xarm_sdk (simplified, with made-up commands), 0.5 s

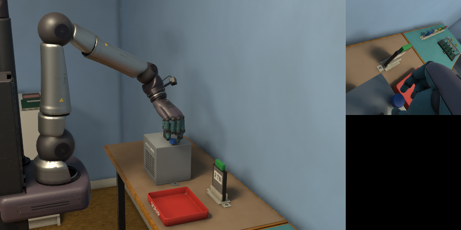R 446 -5 1008, 0 1 -100, 42 -91 -1, 18, tips 15 24 124, 15 69 125, 7 44 74, -10 40 66, -22 39 60. Camera -39 -1246 1493, 35 89 -29, 93 -36 1
arm.set_servo_cartesian([446.2, -4.6, 1007.6, -179.6, -0.4, 25.0])
arm.set_gripper_position(156)
arm.move_thumb(14.9, 23.9, 124.5)
arm.move_index(15.3, 69.4, 124.9)
arm.move_middle(6.7, 43.6, 74.0)
arm.move_ring(-10.0, 40.2, 66.0)
arm.move_little(-21.5, 38.8, 59.7)

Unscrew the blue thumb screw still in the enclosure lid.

arm.set_servo_cartesian([446.7, -3.3, 1001.4, -179.8, -0.3, -47.9])
arm.set_gripper_position(124)
arm.move_thumb(14.9, 28.9, 124.5)
arm.move_index(15.3, 66.4, 125.9)
arm.move_middle(6.7, 43.7, 74.2)
arm.move_ring(-10.0, 40.2, 66.1)
arm.move_little(-21.3, 38.7, 59.7)
